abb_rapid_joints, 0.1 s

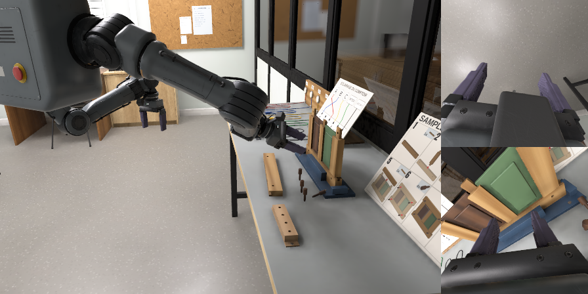R joints 27 64 -60 96 25 -77 -64, 532 -563 138, 49 -75 -44, -85 -30 -42, 57. L joints 23 -9 -9 87 -14 -111 25, 533 102 113, 0 0 -100, 0 -100 0, 94. Torso joints 496. Base. Camera -568 -884 578, 80 47 -37, 50 -87 -4
T_ROB_R: MoveAbsJ [26.6,64.1,-60.2,96.0,24.6,-76.7,-64.4], vmax, fine, tool0;
T_ROB_R: g_MoveTo 56.7;
T_ROB_L: MoveAbsJ [22.6,-9.5,-9.3,86.8,-13.9,-111.3,25.2], vmax, fine, tool0;
T_ROB_L: g_MoveTo 94.0;
Set_torso [496.2];
Set_base [0.0,0.0,0.0];

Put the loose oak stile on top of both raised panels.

T_ROB_R: MoveAbsJ [14.8,58.8,-37.4,97.6,7.1,-77.0,-54.8], vmax, fine, tool0;
T_ROB_L: MoveAbsJ [22.5,-9.4,-9.3,86.8,-13.9,-111.2,25.2], vmax, fine, tool0;
Set_base [0.1,-0.1,0.0];
